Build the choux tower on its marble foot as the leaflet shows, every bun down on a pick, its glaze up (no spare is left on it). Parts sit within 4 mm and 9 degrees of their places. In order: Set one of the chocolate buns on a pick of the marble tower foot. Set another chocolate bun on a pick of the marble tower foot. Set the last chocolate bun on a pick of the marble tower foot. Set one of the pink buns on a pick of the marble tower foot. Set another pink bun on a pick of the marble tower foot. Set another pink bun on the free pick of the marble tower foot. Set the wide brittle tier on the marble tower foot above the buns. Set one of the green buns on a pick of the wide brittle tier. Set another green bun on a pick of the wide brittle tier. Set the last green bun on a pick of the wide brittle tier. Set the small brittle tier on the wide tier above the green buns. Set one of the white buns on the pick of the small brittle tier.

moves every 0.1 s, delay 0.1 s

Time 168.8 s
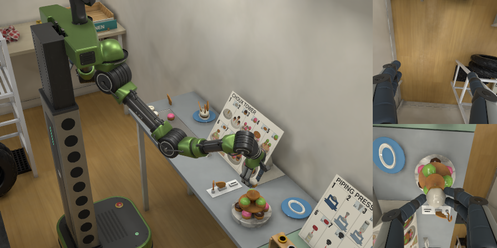C534 R571816617499600500419500441033t500476645i512525646m488526646e488790648 L327847912500600500413500451126t500575645i512426647m488426647e359807838

hold
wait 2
R499499501
hold
hold
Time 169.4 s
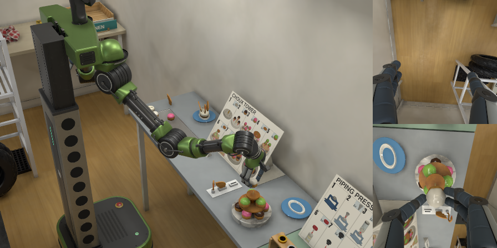C534 R571816617500600500419500441033t500476645i512525646m488526646e487791648 L327847912500600500413500451126t500575645i512426647m488426647e359807837

hold
R502509497
R505518495
R504522495
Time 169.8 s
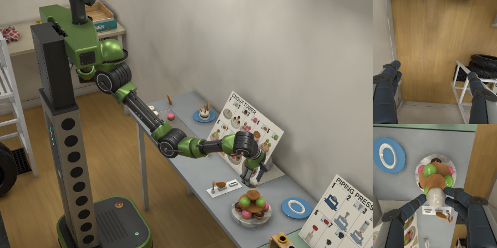C534 R572819616500600500419500441033t500476645i512525646m488526646e487791648 L327847912500600500413500451126t500575645i512426647m488426647e359807837

R502519497
R500515499
R499512499
R499509500
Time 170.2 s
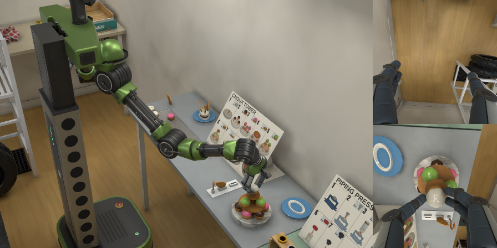C534 R572825616500600500419500441033t500476645i512525646m488526646e487791648 L327847912500600500413500451126t500575645i512426647m488426647e359807838

R499507500
R499504500
R499502500i500497499m500497499
hold
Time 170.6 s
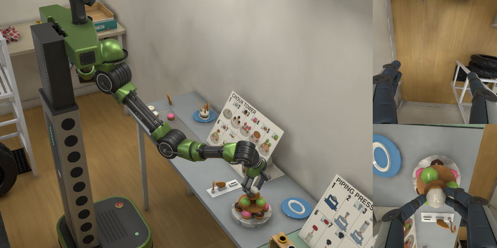C534 R572827616500600500420500441033t500476645i512525646m488526646e486792648 L327847912500600500413500451126t500575645i512426647m488426647e359807837

hold
Ri500498500m500498500
Ri500499500
Rt500501500m500499500
Rt500499500i500501500m500501500
Rt500497500i500502500m500502500
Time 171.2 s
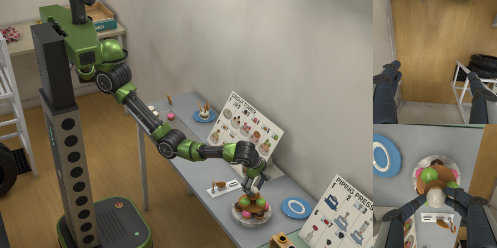C534 R572827616500600500419500441032t500476645i512525646m488525646e486792648 L327847912500600500413500451126t500575645i512426647m488426647e359807837

Rt500496500i500504500m500504500
Rt500495500i500505500m500505500
Rt500492500i500508500m500507500
Rt500493500m500505500
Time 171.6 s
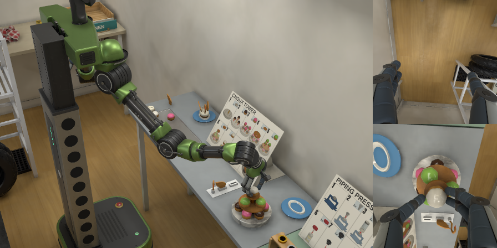C534 R572827616500600500420500441041t500471645i512529646m488530646e486792648 L327847912500600500413500451126t500575645i512426647m488426647e359807838

Ri500504500
hold
R499498499
R499490499
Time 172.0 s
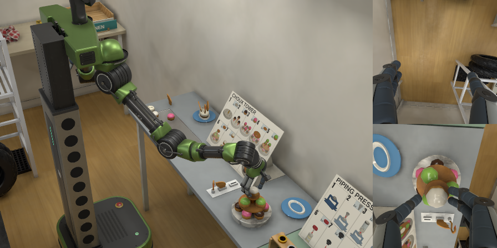C534 R572827616500600500420500441051t500465645i512534646m488533646e486792648 L327847912500600500413500451126t500575645i512426647m488426647e359807838

R497480500500501500500
R489476505500504500500
R478476510500507500500
R467478516500510500500
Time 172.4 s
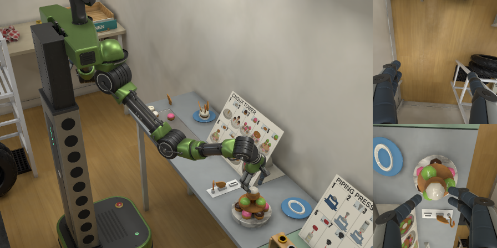C534 R569820617500600500417500444051t500465645i512534646m488533646e485794649 L327847912500600500413500451126t500575645i512426647m488426647e359807837

R460476518500512500500
R457477520500513500500
R457478520500514501500
R463482517501512501500
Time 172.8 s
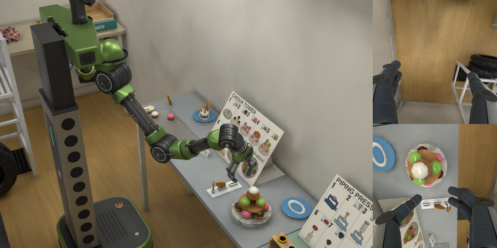C534 R555812624501600500409500458051t500465645i512534646m488533646e477803654 L327847912500600500413500451126t500575645i512426647m488426647e359807837

R472486513501509501500
R483492507
hold
R498499500500501501500
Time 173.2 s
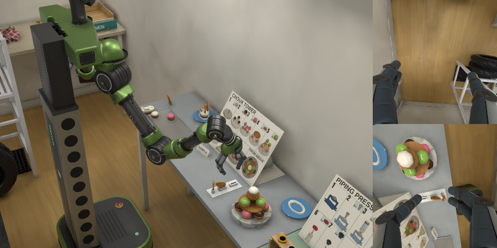C534 R547808628500600500406500465051t500465645i512534646m488533646e473806656 L327847912500600500413500451126t500575645i512426647m488426647e359807838

hold
hold
hold
hold
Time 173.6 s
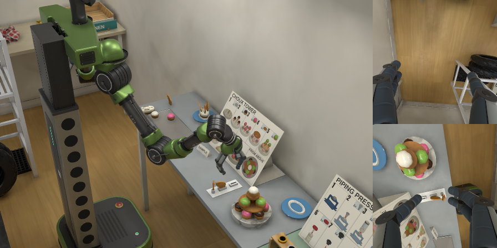C534 R548808628499600500406499466051t500465645i512534646m488533646e474806656 L327847912500600500413500451126t500575645i512426647m488426647e359807838

hold
hold
hold
hold
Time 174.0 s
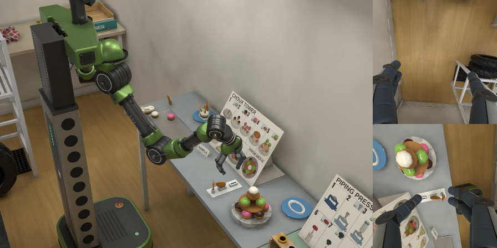C534 R548808628499600500406499465051t500465645i512534646m488533646e474806656 L327847912500600500413500451126t500575645i512426647m488426647e359807838

hold
hold
hold
hold
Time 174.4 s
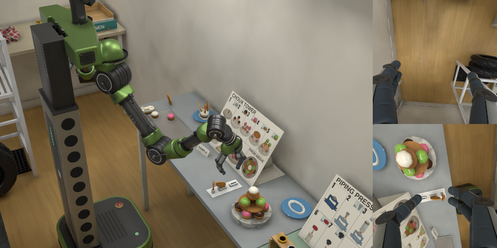C534 R548808628499600500406499465051t500465645i512534646m488533646e474806656 L327847912500600500413500451126t500575645i512426647m488426647e359807838

done
